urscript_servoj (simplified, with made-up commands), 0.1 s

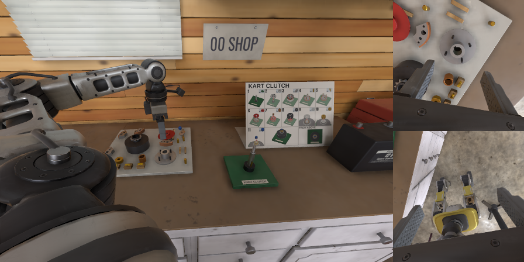R joints 137 28 -85 88 -46 115 -107, 325 -104 433, 0 0 -100, 0 -100 0, 110. L joints 71 102 -65 107 96 -96 -17, 296 507 149, 0 0 -100, -39 -92 0, 70. Torso joints 452. Base. Head 50 33. Camera 97 68 446, 54 64 -54, 77 -64 0
right: servoj([2.3885, 0.4802, -1.4771, 1.5294, -0.8006, 2.0109, -1.8753])
right: rq_move(0)
left: servoj([1.2456, 1.7827, -1.1328, 1.8673, 1.6698, -1.6690, -0.2997])
left: rq_move(93)
set_torso([0.452])
set_base([0.000, 0.000, 0.0000])
set_head([0.8733, 0.5746])

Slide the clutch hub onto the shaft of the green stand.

left: servoj([1.2012, 1.7919, -1.1996, 1.8752, 1.6490, -1.5616, -0.3040])
left: rq_move(138)
set_base([0.000, 0.000, 0.0003])
